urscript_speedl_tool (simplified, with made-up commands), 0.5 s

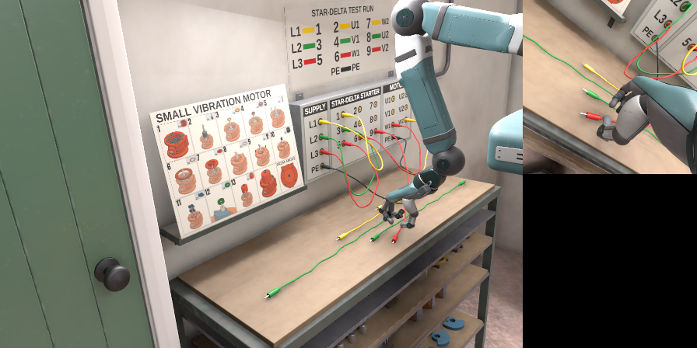R 327 562 1073, -10 99 -8, -64 0 77, 11, tips 17 29 106, 18 65 108, 6 44 74. Camera 1472, -3 33 94, 100 9 0

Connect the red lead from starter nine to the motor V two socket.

speedl(in_tool([0.006, 0.000, 0.071, 0.01, 0.01, -0.04]), a=5)
rq_move(226)
set_thumb([0.000, 0.000, 0.000])
set_index([0.000, 0.000, 0.000])
set_middle([0.000, 0.000, 0.000])
